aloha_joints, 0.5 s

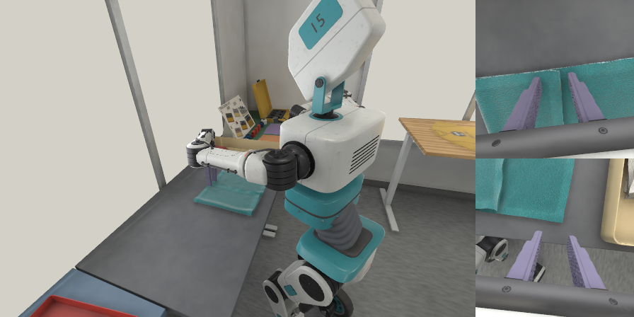R joints 95 52 -92 138 -100 77 60, 361 -127 132, 24 19 -95, 46 -89 -6, 41. L joints 84 18 -96 58 88 -84 67, 579 151 30, -3 6 -100, 44 -90 -6, 44. Torso joints 323. Base. Camera -271 631 676, 69 -54 -47, -64 -77 -6
[1.473, 0.307, -1.671, 1.016, 1.536, -1.471, 1.175, 0.34, 1.658, 0.913, -1.614, 2.402, -1.748, 1.336, 1.052, 0.32, 0.323, 0.000, 0.000, 0.000]

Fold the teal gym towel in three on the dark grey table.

[1.470, 0.349, -1.704, 1.068, 1.545, -1.430, 1.187, 0.12, 1.659, 0.913, -1.613, 2.401, -1.744, 1.337, 1.051, 0.32, 0.322, 0.000, 0.000, 0.000]
